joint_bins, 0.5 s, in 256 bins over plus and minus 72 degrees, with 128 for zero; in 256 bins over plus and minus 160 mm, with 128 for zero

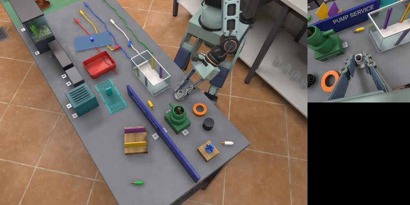R joints -6 18 27 136 -90 44 -42, 476 77 42, 60 -33 -73, -48 -88 0, 24. Torso joints 293. Base. Camera 1028 313 963, -41 -29 -86, -56 83 -1

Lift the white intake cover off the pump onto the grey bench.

127 131 127 128 124 129 132 25 128 128 128 128
